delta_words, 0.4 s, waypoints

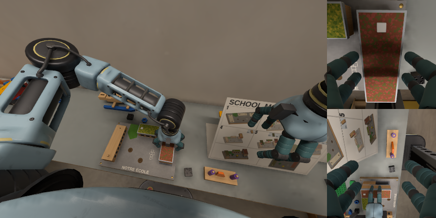R 255 281 115, 0 100 0, -15 0 -99, 66, tips 19 -41 131, 19 41 131, -19 41 131, -19 -41 131. L 21 492 182, -1 100 0, 99 0 -17, 65, tips 19 41 131, 19 -40 131, -19 -40 131, -19 41 131. Base. Camera 585, 0 80 59, 100 0 0

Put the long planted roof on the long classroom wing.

R right 76 down 29 near 9 cw 20 open 1i500500500 L up 63 close 14t500494500i500508500m500508500r500492500 B500500500
